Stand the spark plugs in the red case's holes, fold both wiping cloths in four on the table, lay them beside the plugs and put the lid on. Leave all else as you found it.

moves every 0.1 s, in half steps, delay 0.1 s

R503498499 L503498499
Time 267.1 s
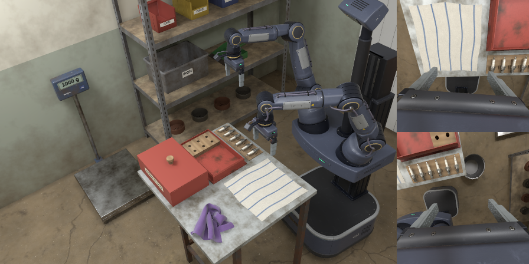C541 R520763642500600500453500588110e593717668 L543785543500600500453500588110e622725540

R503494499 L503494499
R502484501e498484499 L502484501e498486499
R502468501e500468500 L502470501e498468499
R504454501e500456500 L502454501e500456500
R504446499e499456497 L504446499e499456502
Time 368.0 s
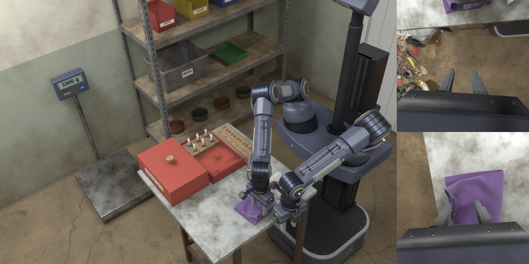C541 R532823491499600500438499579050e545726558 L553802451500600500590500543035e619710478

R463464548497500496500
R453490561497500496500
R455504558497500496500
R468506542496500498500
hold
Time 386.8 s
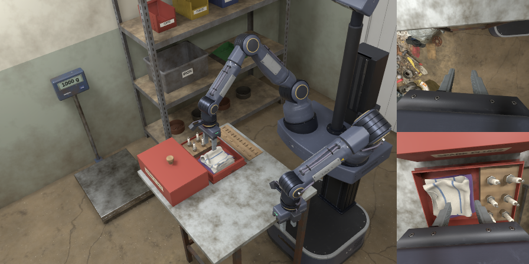C541 R484804574495600497442499582050e535702617 L553802452500600500590500543035e619710479

R448416470491500513500
R428436461489500517500
R412462453487500516500
R405482449487500516500
R400492449489500517500
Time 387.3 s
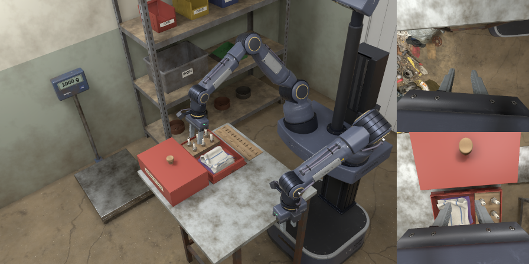C541 R467788564483598488442500582050e536701617 L553802452500600500590500543035e619710478

R407498453489500517500
R417506456490500515500
R429518459492500511500
R445536464
R461538475
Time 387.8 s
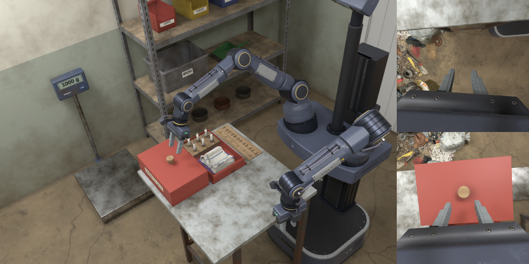C541 R444790552473594480442500582050e524713608 L553802452500600500590500543035e619710479

R482524488
hold
hold
hold
hold
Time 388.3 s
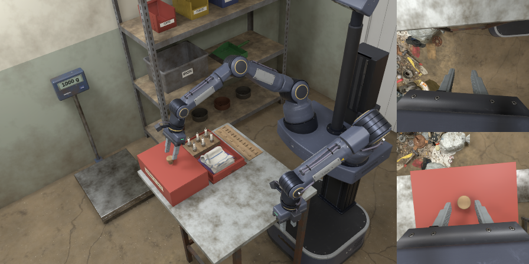C541 R441794550472594480442500582050e520719604 L553802452500600500590500543035e619710479

R491516495
R483534493
R485544494
R494538499499502502500
R502522501
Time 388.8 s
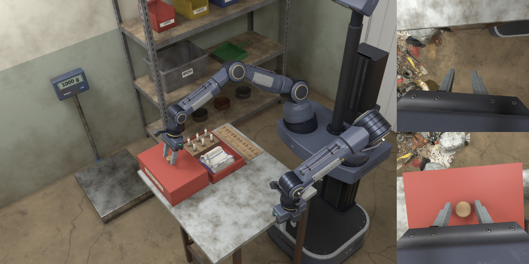C541 R438801548472594480442500582050e518724602 L552802452500600500590500543035e619710479

hold
hold
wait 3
R503498499
hold
hold
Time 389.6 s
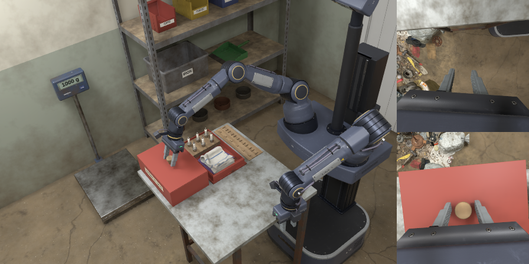C541 R438803548471594480443500582050e517724602 L553802452500600500590500543035e619710479

hold
R502498501500500500460
R502498501500500500460
R502498501500500500460
hold
R502498501500500500460
R502498501500500500490
R502498501500500500490
